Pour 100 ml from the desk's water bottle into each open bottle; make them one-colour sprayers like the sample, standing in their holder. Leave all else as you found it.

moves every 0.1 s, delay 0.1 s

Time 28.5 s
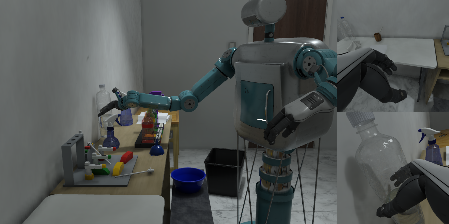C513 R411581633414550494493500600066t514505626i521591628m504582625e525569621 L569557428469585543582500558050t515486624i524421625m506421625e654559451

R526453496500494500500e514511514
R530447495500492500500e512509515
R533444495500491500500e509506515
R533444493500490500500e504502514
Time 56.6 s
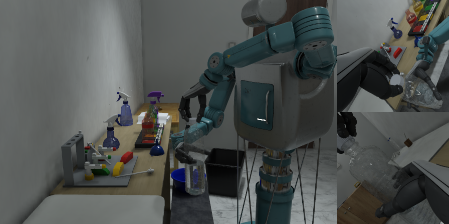C513 R526598504568500427427500432070t515503626i520598627m504577626e555588610 L522564508499600499591500458022t513473624i524436625m506434625e594491449

R500500500500510501500 L500498500500461501500
R500499500500512501500 L500498500500455501500e482493516
R500499501499513500500 L500497501501451501500
R499499500499513500500 L500497501501450500500i498509497m499509496e471492531
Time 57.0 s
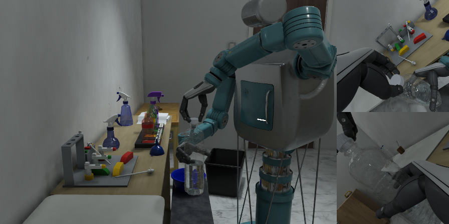C513 R525598503556500417417500444070t514502626i520598627m504577626e562590613 L522563508499600499598501519022t514473624i524436625m506435625e586490455

R499500499500513501500 L500498501500449500500
R499500500500514501500 L500498501500449500500t504481494e470494540
R500500500500514500500 L501498501500449500500
R500500500500513500500 L501498501500450500500
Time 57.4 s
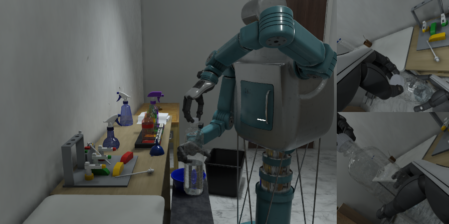C513 R524598503539501408408500461070t513502626i520598627m504577626e571592614 L522563508499600499561501579022t514473624i524436625m506435625e574489470

R500500500500511500500t501511501i500496501 L501498502500458500500
R500500500499508500500 L501498501500468500500e487504522
R500500499499505500500 L501498501500481500500
R500500499500502500500
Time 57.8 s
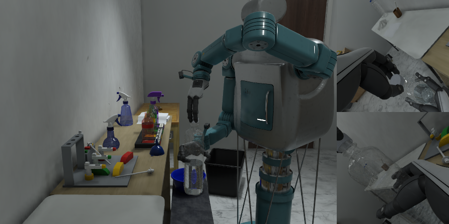C513 R524598502527500404404500473070t513503626i521598627m504577626e577592612 L523563508499600499518501598022t515473624i524435625m505435625e567491479

hold
L500498500
L500498500500500500500
Lt502489497i499506498m500505498
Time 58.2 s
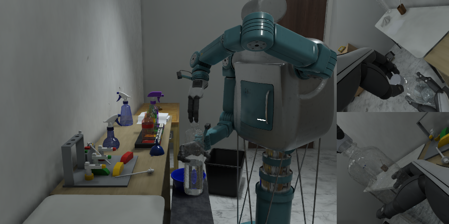C513 R524598502527500404404499473070t513503626i521598627m504577626e577592612 L523563508499600499517501599022t515473624i524435625m505435625e567491479

Rt502511501 Lt500498500i500501500m500501500
Lt500501500i500499500m500499500
Lt500501500i500499500m500499500
Lt500501500i500498500m500498500
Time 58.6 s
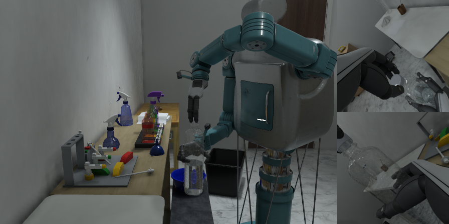C513 R524598502527500404404500473069t513503626i520598627m504577626e577592612 L523563508499600499517501599026t515475625i524433626m505433626e567491479

Lt500502500i500498500m500498500
Lt500506500i499493500m500493500
Lt500505500m500494500
Rt503510501 Li500496500m501497500
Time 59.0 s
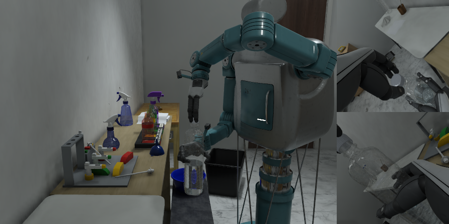C513 R524598502527500404404500473069t513503626i520598627m504577626e577592612 L523563508499600499516501599036t515479625i524428626m506427626e567491479

hold
L500500500500504500500t501503500i500498500m501498500
R500499500500497500500 L500500500500514500500i500497500
R501499500500494500500 L501500500500526500500
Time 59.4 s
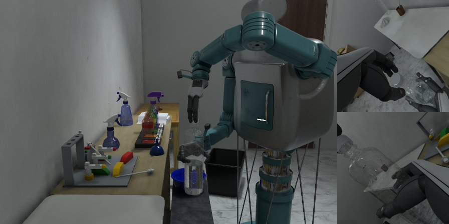C513 R524598502528500404404500472069t514504626i520598627m504577626e577592612 L522563508499600499525501597041t515481625i524425626m507425626e568491478

R500500500501492500500 L501500500500539500500e516493476
R501500500501490500500 L500500500500548500500
R501499500500490500500 L501499500500552500500e527496464
R501500500500490500500e481498503 L501500500500552500500
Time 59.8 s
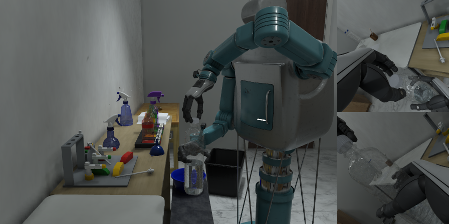C513 R525598503540500409409500460069t514504626i520598627m504577626e571592613 L523563508499600499578501563043t515482625i524424626m507424626e577488465

R500499500500489500500 L501499500500552500500
R500500500501489501500 L501500500500552500500e532509465
R501499499501490500500 L501500499500552500500
R501499500501490500500 L501500499500550500500e523499483
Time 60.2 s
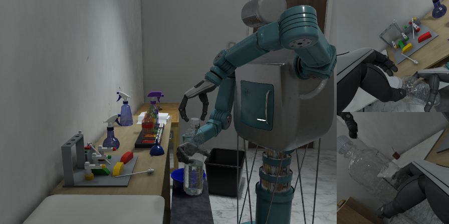C513 R525598503554500416416500446069t514504626i520598627m504577626e563590613 L523563508499600499600501492043t515482625i524424626m507424626e590491452

R500499500500491500500 L500500499500543500500
R500499501500493501500 L498499500500536500500
R501500500500493500500 L498499500501534500500e501524490
R500499500501493500500 L499499500500536500500e498542487
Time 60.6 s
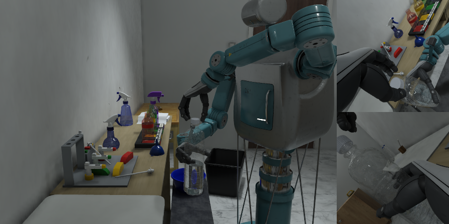C513 R526598503563499423423500437069t514504626i520598627m504577626e558589611 L523563508499600500580501440043t515482625i524424626m507424626e594494448

R500499500501493500500 L500500499500537500500e494551490
R500498500500492501500 L501500499500541500500e488546499
R501500500500490500500 L501501499499546500500
R500499500500490500500 L500501500499551500500
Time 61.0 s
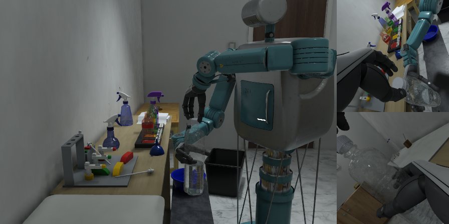C513 R527598503572500431431500428069t514504626i520598627m504577626e553587608 L523563508500600500534500406043t515482625i524424626m507424626e589512447

R500499500500490500500 L499500501500553500500
R501499500500489501500 L500500501500553500500t500497499i500503499m500502499
R501499500501489501500t504510501i499496501 L500500500499553500500t500491499i499505499m500504499e464501540
R501499500501491500500 L500501500499548500500t500497500i500502500m500502500
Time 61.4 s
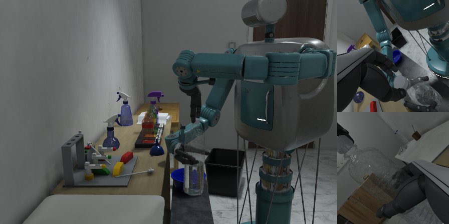C513 R527598504582500443443500418069t514504626i520598627m504577626e547583604 L523563508500600501460501408038t516480624i524426625m507426625e574517460

R501499500500493500500 L500500501499538501500t500492499i499504500m500504499
R501499500500495501500 L500500500499526501500t499502500i500499500m500499500
Lm500499500
L500500500498503500500t499504501
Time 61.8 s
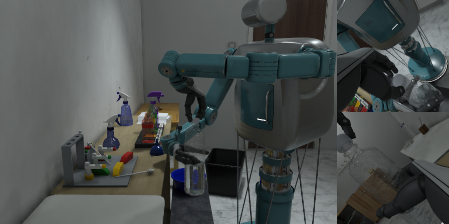C513 R528598504586499449449499414069t515504626i519598626m504577626e544581601 L523563508500600502428501431036t515478624i523427625m507427625e568516469

R499499500501500500500
L500500500499500500500t500501500
Rt501510501i501495501m500496499
L500500499t500496499i500502500m500502500
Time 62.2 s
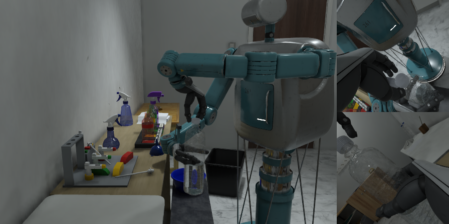C513 R527598504586499449449500414068t515504626i519598627m504577626e544581601 L523563508500600501427501431039t515480624i524426625m507427625e567516470

L500502496t500498500i501500500m499500500
L500504493499500501500t501493499i500502500m500502500
L501504494t500497500i500503500m500504500
Lt500497500i500504500
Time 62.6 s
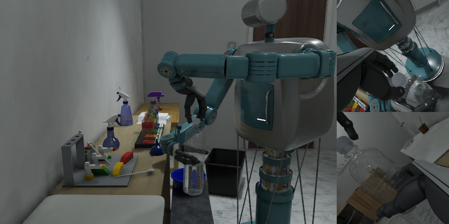C513 R527598504586499449449500414067t514505626i520596627m504578626e544581601 L523564506500600500428499431031t516475624i524428625m506429625e568517469

Lt500498500i500504500m500504500
Lt500497500i500504500m500504500
Li500504500m500504500
Lt500502500i500499500m500504500
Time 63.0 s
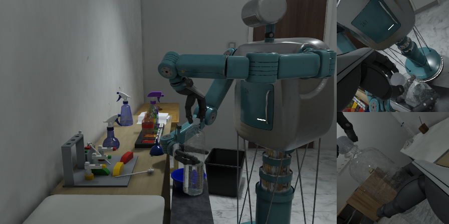C513 R527598504586499449449500414067t514505626i520596627m504578626e544581601 L523564506500600500427499431026t515474624i524432625m506434625e568517469

Lm500502500
Lt500494499i499504499m500502499
Lt501487498i499507499m500504498
L500500500500499500500t500491499i499505500m500503499
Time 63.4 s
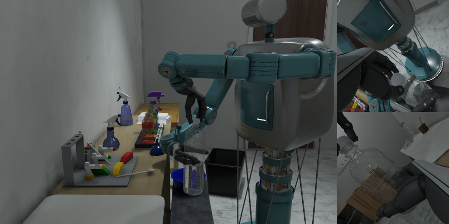C513 R527598504586499449449500414067t514505626i520596627m504578626e544581601 L523564506500600500427499431024t515473624i524432625m507435625e568517469

R501499500500502501500 L500500500500491500500t501492498i499505499m500504499e505497492
R500499500500504501500 L500500500500479500500t501490497i499506498m499505498
R500499500500507501500 L500500499500465500500t502488497i499507498m499506498
R500499500500509501500 L500499499501454500500e528500464
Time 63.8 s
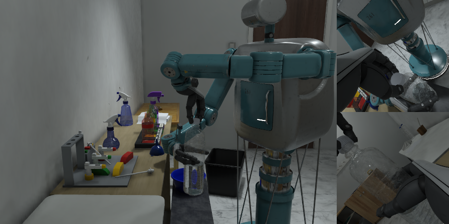C513 R527598504583500444444500417067t514505626i520596627m504578626e546583603 L523564506500600499449499414023t515473624i524433625m506435625e572517462

R501500500500510500500t501508501m501494499 L501499499501449500500t502486496i499508498
R501499500500511500500 L501499500501448501500t502485496m500506498
R501499500500511500500 L500499500500447501500t502484495i499509497m500507497e537489469
R500499500500511501500 L500499500500448500500t502483495i499510497m500508497
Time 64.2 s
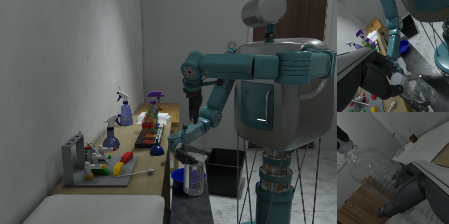C513 R527598503574499433433500426068t513504626i520596627m504578627e553587608 L523564506500600499521499402023t515472624i524433625m506436625e587514448

R500499500500510501500 L500499501501452500500i499510498e526476484
R500500500501509500500 L501499501501456501500e520470491
R500499500500508500500 L501499500501459501500
R500499500500508501500 L501499501501461500500e505474502
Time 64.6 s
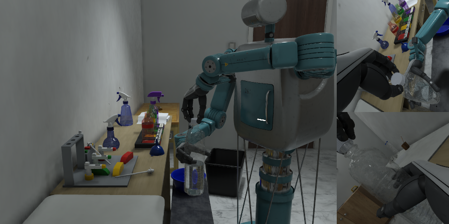C513 R526598503564499423423500436068t513504626i520596627m504578627e558589611 L523564506500600499576500435022t514472624i524433625m506436625e596503444

R500500499500508501500 L500500501501462500500e497477506
R500499499501508500500 L500499500500460500500
R501498500501508500500 L500498500500456500500
R501500500500509500500t503510501i501497501 L500500501500452500500t504488497i499508498m500505498
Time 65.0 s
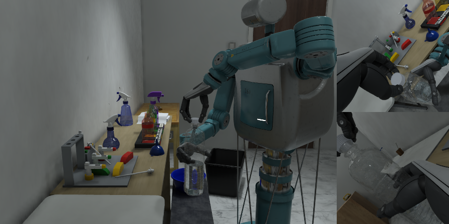C513 R526598503555500416416500445068t513504626i520596627m504578627e563590613 L523564506500600499599500487022t514472624i524433625m506436625e593497448

R500500500500510501500 L499500501500449500500t504486497m500506498e470492527
R500499499500511501500 L499499501500447501500t504484496i498509498m500507498
R501498499501511500500 L499499500500447501500t503482495i498510497m500507497e467493537
R501499499501510500500e513502502 L499500500500447500500
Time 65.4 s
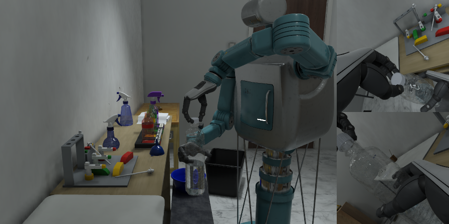C513 R525598502541500409409500459069t515504626i520599626m504577627e570591613 L523564506499600500582501557022t516473624i524433626m506437625e580494459

R501499500500510501500 L500500500500447499500
R501500499500510501500 L500501501500450499500e474506534
R500498499501508501500 L500499501500460500500
R501499500501505501500 L501500501500473500500
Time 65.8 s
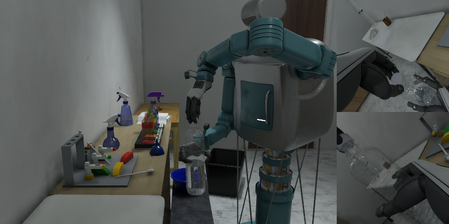C513 R525598502529500404404501471069t516504626i520599626m504577627e576593613 L523563506499600500528501596022t515473624i524434625m506437624e569496472

L501501501500486499500
Rt499509501m500496499
R501499499 Lt502486497i499507498m500504499
Lt502488497m500503499
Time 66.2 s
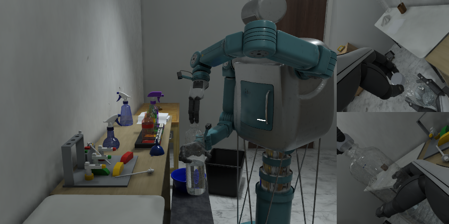C513 R525598502527500404404501473070t515503626i520599626m504577627e577593612 L523564506500600500516500599023t515473624i524434625m506437625e568497474

Rt500511501i501494502 L500499500t502487497m500504499
Rt500515501i501491502m500494498 L500495500t502482495i498510498m500506498
R501501500t500516500 L500488500t503479494i498511497m499508497
R501502500 L500485500t502480494
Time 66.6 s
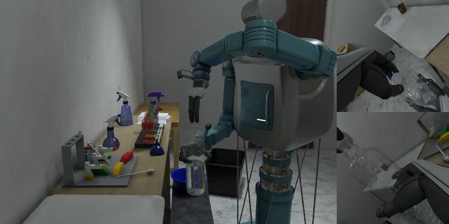C513 R525598502527500404404501473068t514504626i520597627m504576626e577593612 L523561506500600500517500599022t516472624i523433626m506436625e568496474

R500502500 L500485500t502485496i499510497m500506498e504486502
R499501500t503514501 L500490500e503486504
L500495501m500505498e502492502
hold
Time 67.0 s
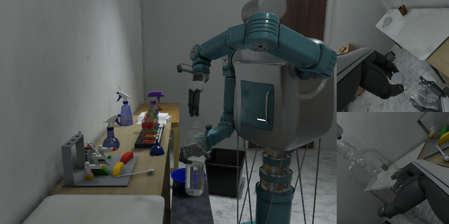C513 R525599502527500404404500473065t512506626i521596627m504576626e578592611 L523557506500600500516500599022t516472624i524433625m506437625e569491475

hold
hold
Rt504514501i499494501
hold
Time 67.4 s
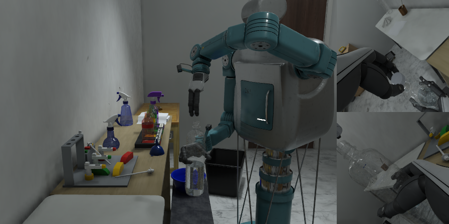C513 R525599502527500404404500473066t513505626i521596627m504576626e578592611 L523557506500600500517500599022t516472624i524433625m506437625e569491475

L501501500
hold
Lt500485495
L500500500
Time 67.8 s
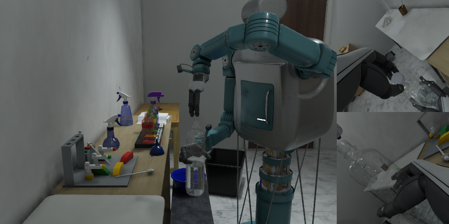C513 R525599502527500404404500473065t513505626i520595627m504576626e578592611 L523557506500600500516500599022t516472624i524433625m506437625e569491475

hold
hold
Rt504515501i500496501 L504498491
L509497480
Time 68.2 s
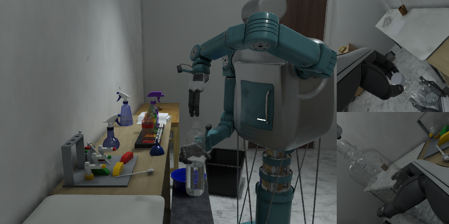C513 R525599502527500404404500473065t513505626i520595627m504576626e578592611 L524557505500600500517500599022t515472624i524433625m506436625e570491474

L515495464e524484473
R501499501500500501500e497501504 L519497452e532484466
R502495506500499501500e490501515 L517507445500501500500t502483496e534497461
R503491512500497501500e483501526 L511521444500502500500t502481495i498511497m500507498e530512462
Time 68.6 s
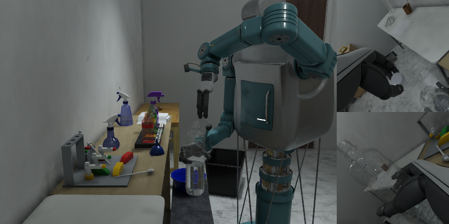C513 R525598503528500404404499472065t514506626i520597627m504576626e577592613 L531557487500600500517500599022t515472624i524433625m506436625e582488461

R504487518499496501500e481499532 L503534448500503500500t502479494i498513497m500508497e523523467
R505484521499495501500e483497533 L498542452500503500500t502481494i498512497m500507497e517530473
R506482522499494501500e486496531 L496546454500503500500t502484495i499511497m500506497e514530478
R506482522499494501500e491496528 L496546454t502482494i499512496m500507497e513527483
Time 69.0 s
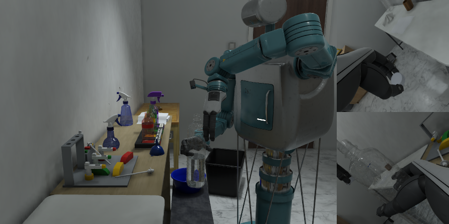C513 R527592511534499406406497466066t514506626i520597627m504576626e570592626 L532573466500600501521499598022t515472624i524433626m506436625e591498449

R506483522499495501500e494496525 L496544456499502500500t502479493i498513496m500508497e511525486
R505483522499495501500 L497540459499503501500t503478493e512526487
R505484522499494501500 L497531469
R506484521499494501500 L498520479500501501500
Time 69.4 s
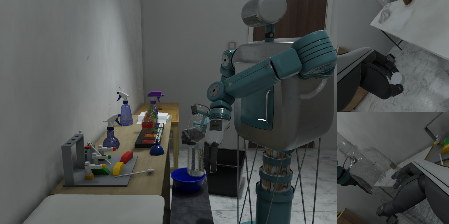C513 R530585520541498409409496459066t515506626i520597627m504576626e568590636 L531590449500600500524500597022t515472624i523433625m506437625e595509444

R506483522499495501500 L498509490500501500500
R505483521499495501500t502513500i500493501 L500503497t502485495i499510497m500505498
R505485519499495501500 Lt502485496
R504488515499496501500
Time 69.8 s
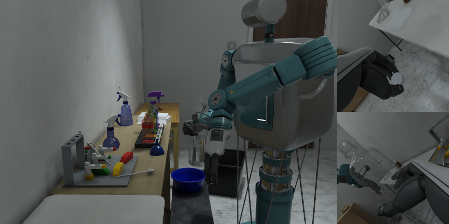C513 R532579529548497412412494453062t515508626i520594627m504577626e567587645 L531593447500600500525500597022t515472624i524433625m506436625e596510443

R502493509
R500497503t501510501m501493499
hold
hold
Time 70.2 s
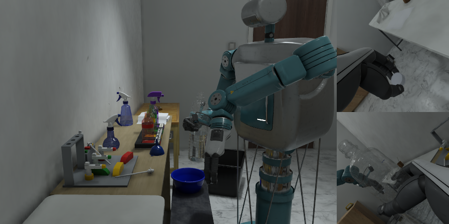C513 R532577531549496413413494451063t514507626i520594627m504577626e567586647 L531593447500600500525500597022t515473624i524434625m506437625e596510443

hold
B500498497
B498493486
B497486472
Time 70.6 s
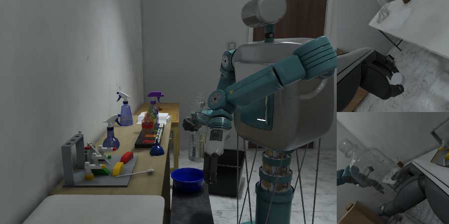C513 R532577534548496412412494452064t514507626i520594627m504577627e568586648 L528593449500600500527500596022t515473624i524434625m506437625e593510445

B495479458
B493473446
B491469436
R501499501 B490467431
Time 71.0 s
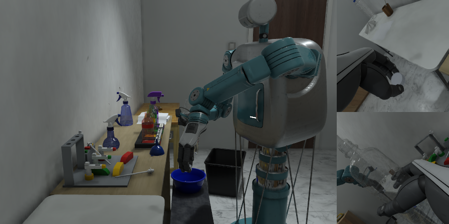C513 R525577560534496406406494467064t514507626i520594627m504577627e578586667 L508593477500600500541500591022t515473624i524434625m506437625e572510462

B490466429
L501500500500500501500 B491466429
B491467433
B492471441
